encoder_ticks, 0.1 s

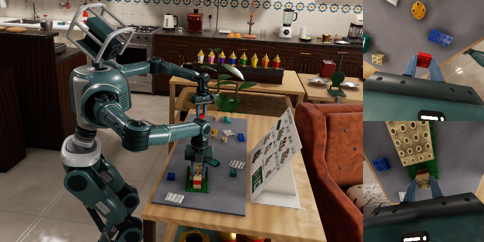R joints 96 74 -105 109 -91 81 -40, 407 -366 76, 0 0 -100, 97 -25 0, 30. L joints 93 34 -101 71 -84 82 -38, 566 224 90, -1 0 -100, -97 -26 1, 30. Torso joints 371. Base. Camera 94 -1508 811, 19 90 -39, 98 -19 3
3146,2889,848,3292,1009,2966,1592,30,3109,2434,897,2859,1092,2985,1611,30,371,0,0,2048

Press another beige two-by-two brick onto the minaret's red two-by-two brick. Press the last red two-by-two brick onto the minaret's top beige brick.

3127,2883,840,3284,1001,2943,1591,20,3108,2429,897,2852,1092,2987,1608,20,371,0,0,2048
